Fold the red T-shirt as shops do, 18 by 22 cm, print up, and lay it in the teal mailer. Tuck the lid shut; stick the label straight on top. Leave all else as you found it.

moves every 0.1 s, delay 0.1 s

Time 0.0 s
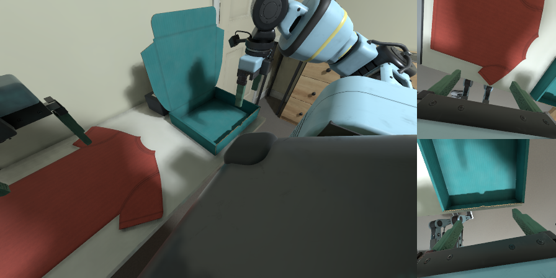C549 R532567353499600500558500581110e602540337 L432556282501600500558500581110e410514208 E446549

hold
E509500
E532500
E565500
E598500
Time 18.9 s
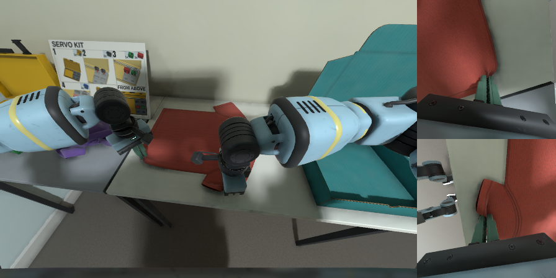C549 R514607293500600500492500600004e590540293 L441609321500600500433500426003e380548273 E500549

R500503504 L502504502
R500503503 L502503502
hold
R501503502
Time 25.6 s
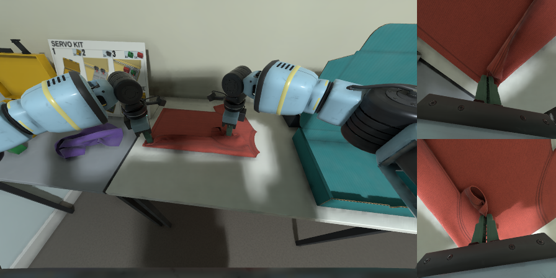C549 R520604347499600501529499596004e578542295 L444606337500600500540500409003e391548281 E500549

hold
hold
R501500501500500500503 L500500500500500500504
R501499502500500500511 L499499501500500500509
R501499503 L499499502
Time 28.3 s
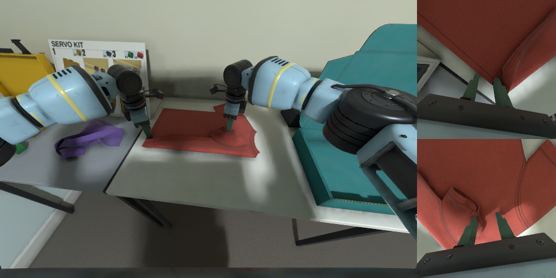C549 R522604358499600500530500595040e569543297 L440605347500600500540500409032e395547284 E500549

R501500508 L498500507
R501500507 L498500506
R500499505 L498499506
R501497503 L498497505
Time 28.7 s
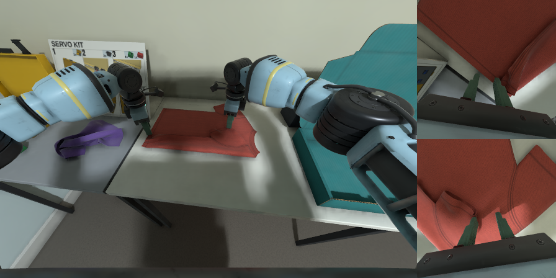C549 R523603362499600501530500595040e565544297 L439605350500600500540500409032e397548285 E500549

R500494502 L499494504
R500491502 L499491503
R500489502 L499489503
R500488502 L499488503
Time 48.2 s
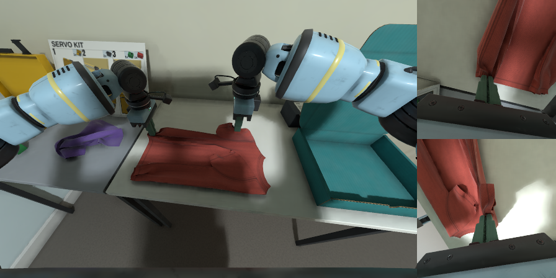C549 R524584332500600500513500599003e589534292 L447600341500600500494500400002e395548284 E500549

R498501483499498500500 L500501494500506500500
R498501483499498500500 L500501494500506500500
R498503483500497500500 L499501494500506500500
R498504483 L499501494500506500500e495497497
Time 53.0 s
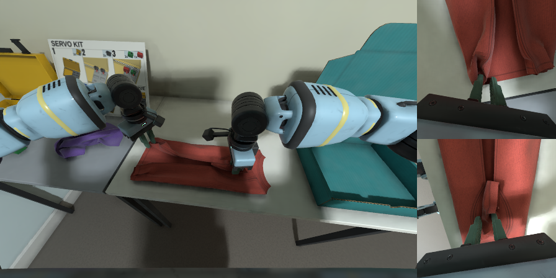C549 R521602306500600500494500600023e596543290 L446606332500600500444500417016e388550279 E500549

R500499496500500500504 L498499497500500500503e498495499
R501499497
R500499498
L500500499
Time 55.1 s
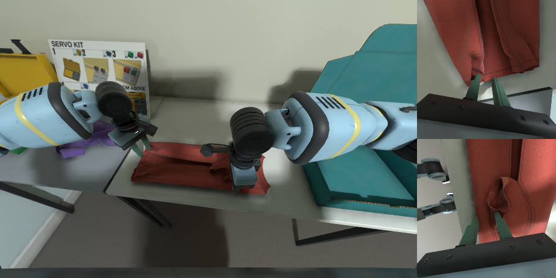C549 R520604294500600500494500600036e596544290 L442607323501600500444500417026e382550275 E500549

R499500488 L497501492
R499500490 L498500493
R499500492 L498500494
R499499494 L498499496
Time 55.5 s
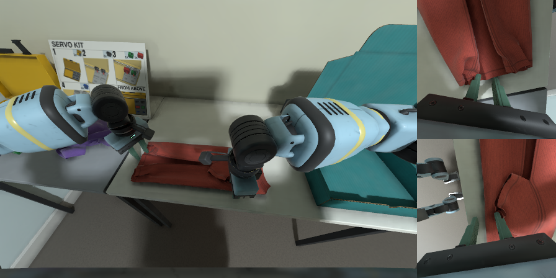C549 R519604289500600500494500600036e596544290 L441607320501600500444500417026e380550272 E500549

R499497496 L498497496
R499495497 L499495497
R500492497 L499492497
R500489497 L499489497
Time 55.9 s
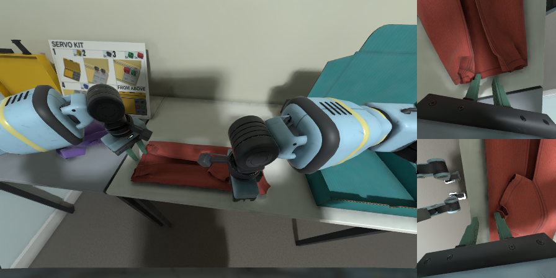C549 R519602287500600500494500600036e596543290 L440605318500600500444500417026e379550271 E500549

R500487498 L499487498
R500487498 L499487499
R500489499 L500489499
R500492500 L500492499
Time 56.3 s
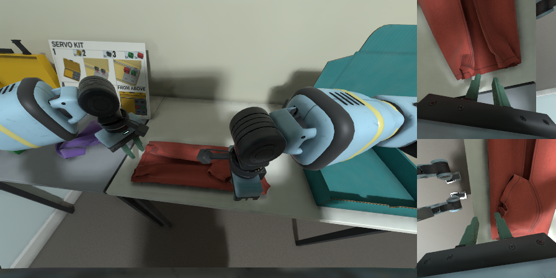C549 R519597286500600500494500600036e596540290 L440600318501600500444500417026e378548271 E500549

R500494500 L500494500
R500496500 L500496500
hold
hold
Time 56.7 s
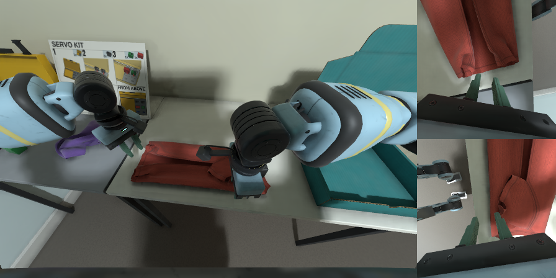C549 R519594286500600500494500600036e596539290 L440598317500600500444500417026e378547271 E500549

hold
R500500500500501500500 L502499501500501500500
R501500500500502500500 L504498502
R502500500501504500500 L508497504501502501500
R503500500501506500500 L511496505501504501500
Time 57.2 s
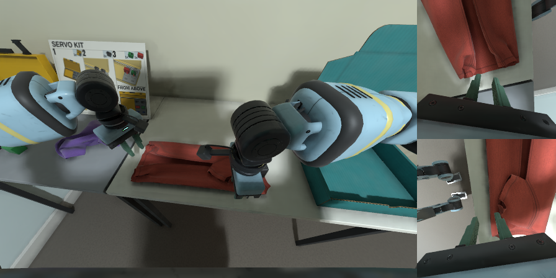C549 R519594286500600500496500600036e596539290 L441597318500600500443500418026e379547271 E500549

R503499499501509501500e504496498 L516495506501506500500
R504499499502511501497 L519494508501506500500
R505499500502514501500 L523493510501507500500e518494515
R506499500502516501500 L527492511502509500500
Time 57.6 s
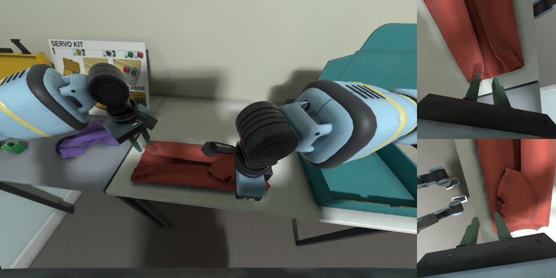C549 R521594286499600503511498599033e598537289 L449594321500600502436501423026e384546276 E500549

R507500500502516501500 L530492511502510501500
R507500500503517501500 L531493511502510501500
R507499500503518501500 L530494510503510500500
R506499500502518501497 L530494509503510500500
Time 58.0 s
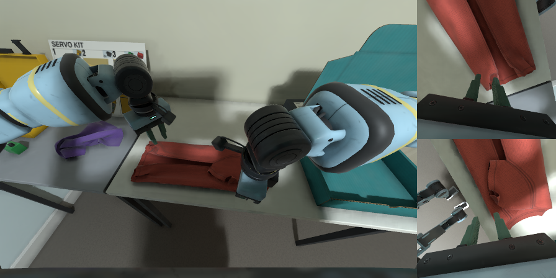C549 R524594286499600506536494593033e601537288 L461592326499600505426503433026e394544284 E500549

R506500500502517501500 L531495508502509500500
R506500501503517500497 L531496508502509500500e526494512
R506500501503518500500 L531497507502510501500
R506499500503518501500 L530497505502510501500
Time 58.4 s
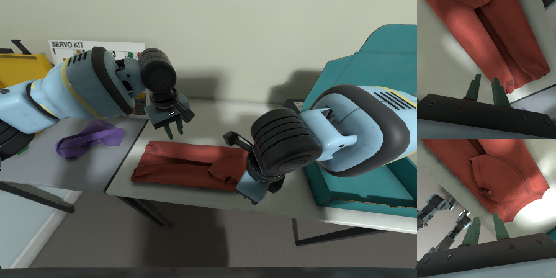C549 R526594286500599510560492580029e603537287 L475590330500600508417504445026e405542289 E500549

R506500500503517501500e505497498 L530498504502510500500
R506500501502517501500e502497498 L530498504503510500500
R505500501502516501500e503498498 L530499502503510500500
R505500501503515502500 L530499501502510501500
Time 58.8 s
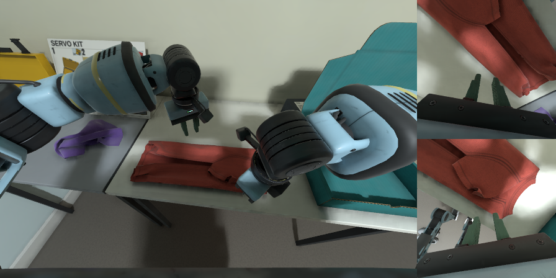C549 R529593286501599514579490561029e605536286 L488588331501599511409505459026e416541293 E500549

R505501500503514502500 L529502501502509501500
R505501501503513502500 L530503500502509501500
R504501501503512502500 L530503500502509501500
R504502501503512503500 L530504500503508501500
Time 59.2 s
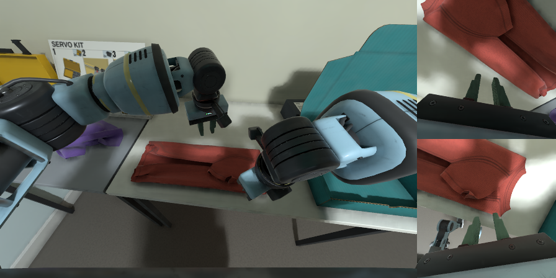C549 R531594287502598518590490543029e606537285 L501589332501599514404505472026e427541295 E500549

R504503502503512503500 L529505499503508501500
R504503502503512502500 L530506498502509501500e525498500
R504503502502512502500 L530506498502509501500
R504503502503512503500 L529507498502509502500
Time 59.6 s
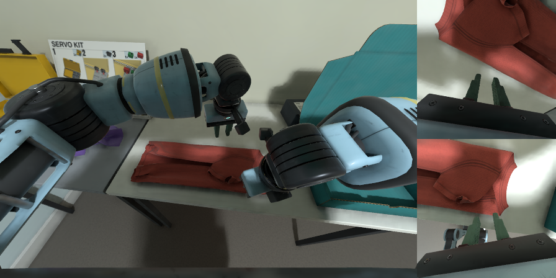C549 R533595288502598522596493525029e608538284 L514592331501599517401504485026e439541296 E500549

R504504502503512503500e502502498 L529509497502509501500
R504505503503512502500e502501499 L529509496503509501500
R504504503503512502500 L528510495503508501500
R503504502503511502500 L527509495502508501500
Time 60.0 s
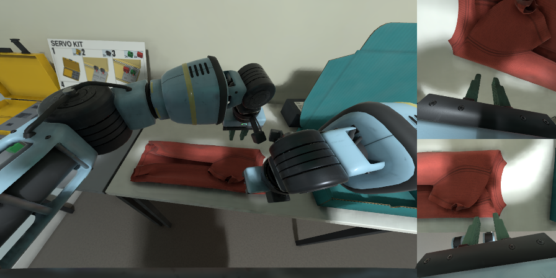C549 R534596289502597526600496507029e609539283 L527595330501598520400502499026e451542295 E500549

R503505502502510502500 L524510495502507501500
R502503502502508502500 L520508496502506501500
R502502502502506501500 L516507496501505501500
R501502501501505501500 L512505497501504500500
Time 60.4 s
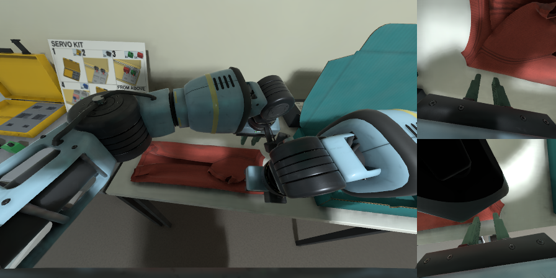C549 R535598290503596529600499493029e610541283 L537599328502597523400500509026e461544293 E500549

R500502500500503501500 L508504498
R500501501501502500500 L505502499500501500500
R500500500501501500500 L502501499500501500500
R500500500
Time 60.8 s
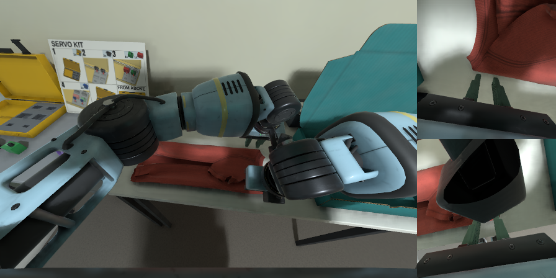C549 R536599290504595530599500488029e610542283 L540600327502597523401500512026e464545292 E500549

L500500500
hold
hold
R500502500 L500502500
R500505500 L501504500
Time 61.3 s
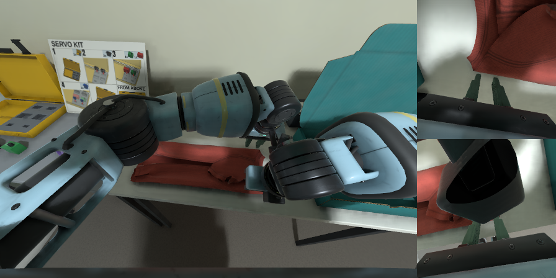C549 R536599290504595530599500488029e610542283 L540600327503597523401500512026e464545292 E500549

R500506500 L501506500
R500506500 L501506500
R500506500 L501506500
R500505500 L502505500
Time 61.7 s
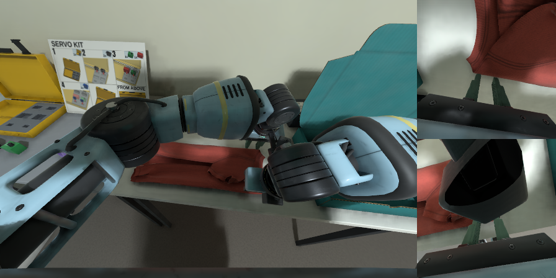C549 R536601290504595530599500488029e610543283 L540603327503597523401500512026e465546291 E500549

R500505500499500500500 L502505499
R500506501 L501505499
R500506501 L501505500e501507499
R500505500 L501505500e502508499
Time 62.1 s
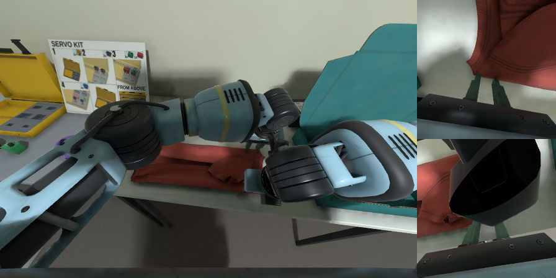C549 R536603290504596529599500488029e610545283 L541605327503597523401500512026e465547291 E500549

R500503500500500500497 L501504500e501506499
R500501500500500500496
R501500500500500500508 L500500500
R501500500500500500503
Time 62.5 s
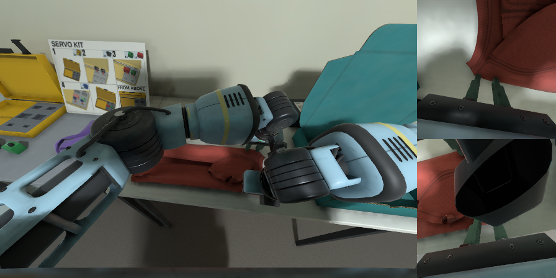C549 R536605290504596529599500488025e610546283 L541606327503597523401500512026e466550291 E500549

hold
hold
hold
hold
hold
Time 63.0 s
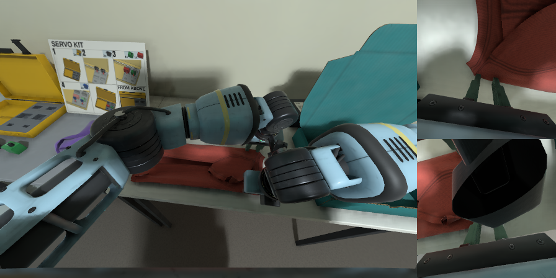C549 R536605290504596529599500488028e610546282 L541606327503597523401500512026e466550291 E500549

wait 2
L500501500
R500502500 L500502500
R500503501 L500503501
R500503501 L500503501
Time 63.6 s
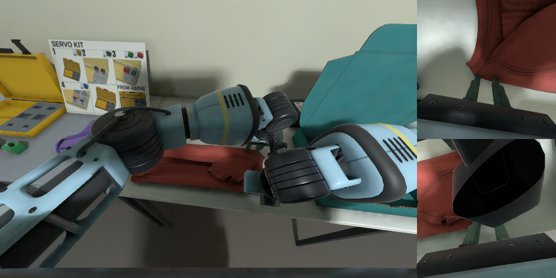C549 R536605290504596529599500488028e610546283 L541607327503597523401500512026e466550291 E500549

R500503501 L500503501
L500503501
R500502500 L500503501
hold
R500503501 L500503501
hold
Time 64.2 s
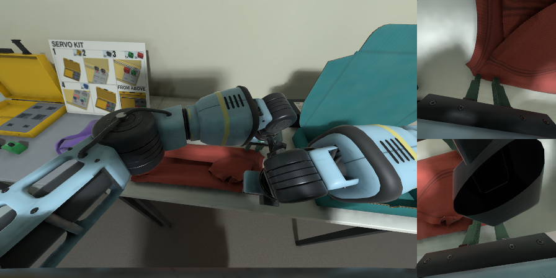C549 R536606291504596529599500488028e610546283 L541608327503597523401500512026e466551291 E500549

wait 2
R500502501500500500494 L500503501500500500497
R499502501 L499504501
R498503501500500500494 L498503501500500500495
L497503501
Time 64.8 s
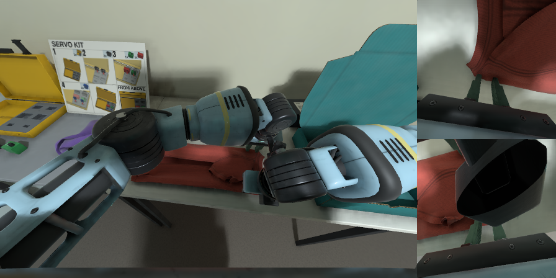C549 R536606291504596529599500488022e610546283 L541608327503597524401500512023e466551291 E500549

R499503500500500500496 L497504501500500500496
R498503500
R498503501500500500495 L498503500500500501495
R498503501 L497504500
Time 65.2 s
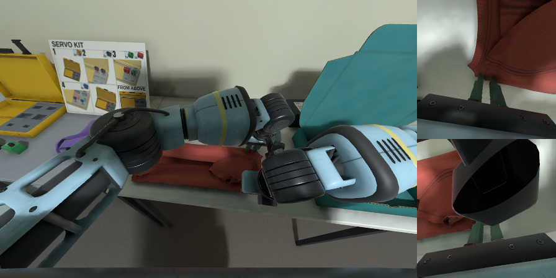C549 R535606291504596529599500488015e609547283 L540608327503597524401501512015e465551291 E500549

R499502500499500500497 L497504501500500500497
R498503500
R498503501500500500497 L498503501500499500497
R498502501 L497504501
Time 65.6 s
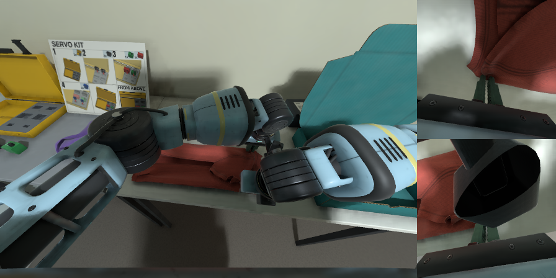C549 R534606291504596529599500488006e609547284 L540608327503597524401500512007e464551291 E500549

R499503501 L497504501
R498503501 L497503501
hold
L498504500
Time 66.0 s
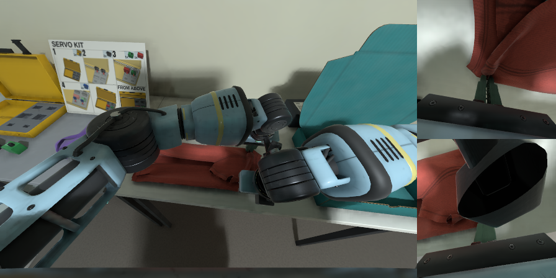C549 R533606291504596529599500488000e608547284 L539608328503597524401500511004e463551292 E500549

hold
hold
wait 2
R500501500
R499499500
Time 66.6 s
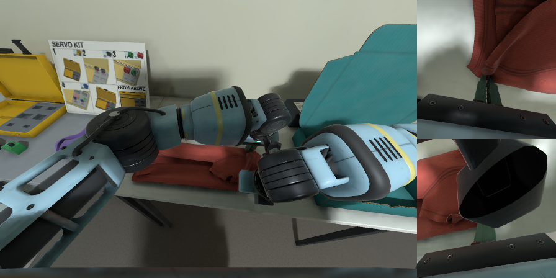C549 R533606291504596529599500488000e607547284 L539608327503597525401500511004e463551292 E500549

R499495500499501500500
R500491500499501501507
R500492500499500501500
R499494501499500500518
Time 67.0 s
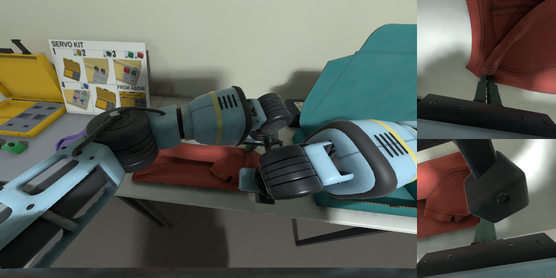C549 R533604291503596528599500488004e608546284 L539608327503597524401501511004e463551292 E500549

R499496501
R499498501500500500514
hold
R500500501
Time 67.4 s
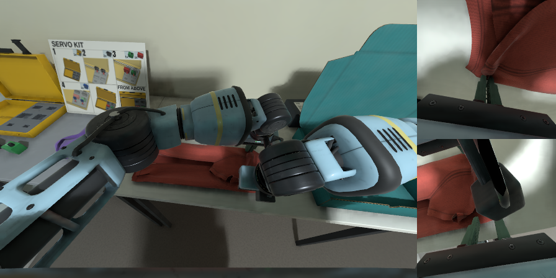C549 R533602291503596527599500488032e607545284 L539608327503597524401500511004e463551292 E500549

hold
R500500501500500500509
hold
R500501500
R500503500
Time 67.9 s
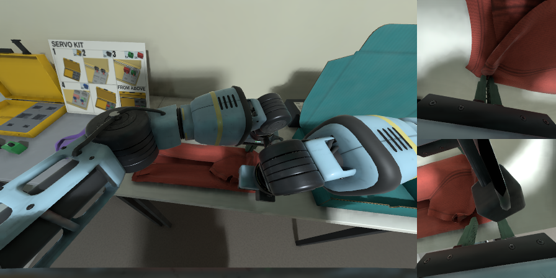C549 R533602291503596528599500488041e607545284 L539608327503597524401500511004e463551292 E500549

R500506500
R500508501
R500508501
R500506500
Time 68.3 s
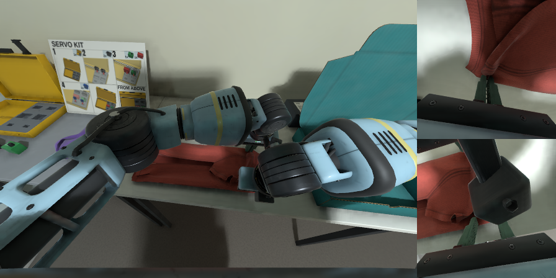C549 R533604291503596528599500488041e607546284 L539608327503597524401500511004e463551292 E500549

R500504500
hold
hold
hold
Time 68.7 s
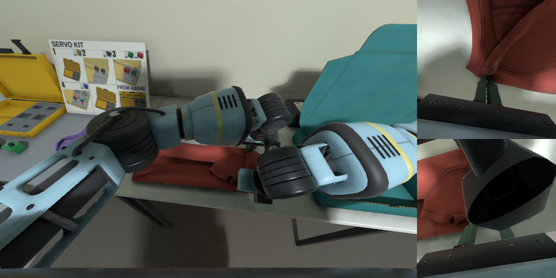C549 R533606291503596528599500488040e607547284 L539608327503597524401500511004e463551292 E500549

R500501501
R500502501
hold
R500502501
R500503501
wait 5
R500503501499500500493
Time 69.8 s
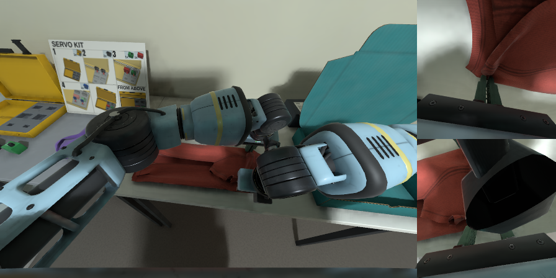C549 R532606292503596528599501488040e607548284 L539608327503597525401500511004e463551292 E500549

R499503501
R499503501500500499494
R499503500
R499503500500500500496
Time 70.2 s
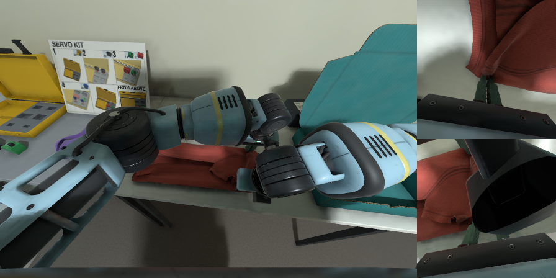C549 R532606292503596528599500488029e607548285 L539608327503597525401500511004e463551292 E500549

R498504501
R498503501499500499495
R498503501
R498503501500500500495
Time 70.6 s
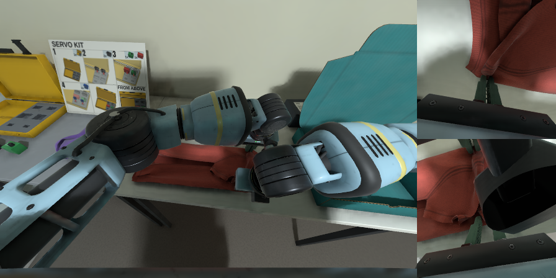C549 R531606292503596527599500488021e606548285 L539608328503597525401500511004e463551292 E500549

R498503500500500500500
R499504500500500499495
R498504501
R498503500499500500497
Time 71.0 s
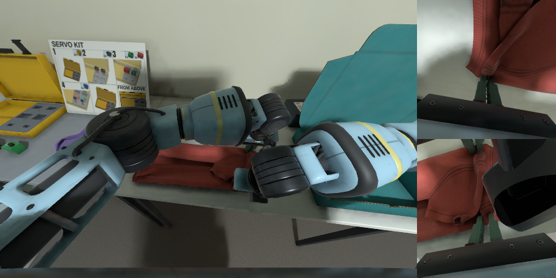C549 R530606292503596528599500488012e605548286 L539608327503597525401500511004e463551292 E500549

R498503500
R498504501500500500497
R498504501
R498504500
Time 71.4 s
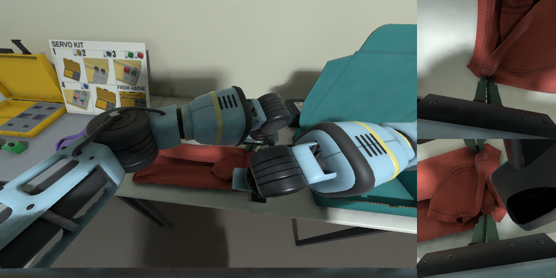C549 R529606292503596528599500488005e604548286 L539608327503597525401500511004e463551292 E500549

R498503500
R498504500
hold
R499503500
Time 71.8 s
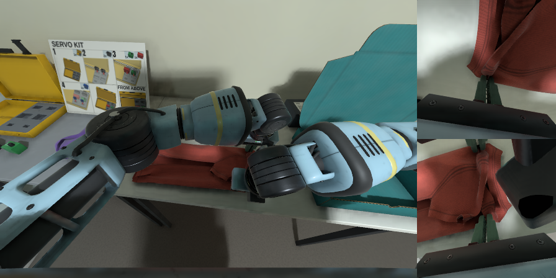C549 R529606292503596528599500488005e603548287 L539608327503597525401500511004e463551292 E500549

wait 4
R499502500 L499501501
R499499500 L499498501
R499494501 L499493500
R498488501500500500495 L499486500
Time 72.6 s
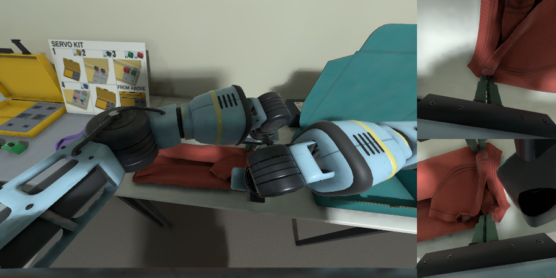C549 R529606292503596527599500488003e603548287 L538607327503597524401500511004e463551292 E500549

R497484500 L497481500
R496482500 L495479501
R495482501 L494479501
R494482502 L493479501
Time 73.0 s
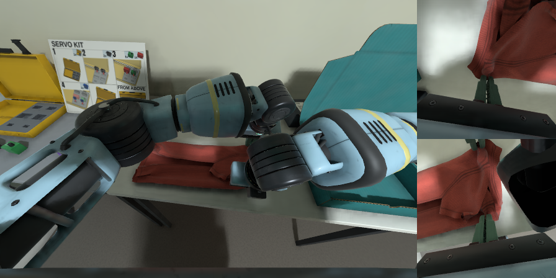C549 R527599292503596528599500488002e602545287 L537599328503597524401500511004e461547292 E500549

R492483501 L491480501
R491482501e490485504 L490481501
R489483502e489487505 L488481502
R488484502e488490505 L487482502
